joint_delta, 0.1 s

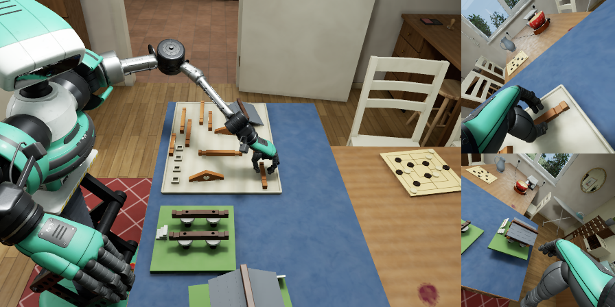R joints -2 86 54 105 90 -100 12, 378 -461 401, 0 0 -100, 100 0 0, 96, tips 15 -12 123, 21 106 124, 4 106 125, -13 107 122, -28 104 102. L joints 101 38 -119 80 62 -47 71, 638 215 45, 0 0 -100, -99 -17 0, 25, tips 15 -27 124, 23 -67 126, 7 -67 125, -9 -40 66, -21 -39 59. Torso joints 287. Base. Camera 621 -741 915, -8 76 -64, 99 13 3

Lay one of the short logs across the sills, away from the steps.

L481495499491484511512500t500500500i500500500l500500500 B500500500
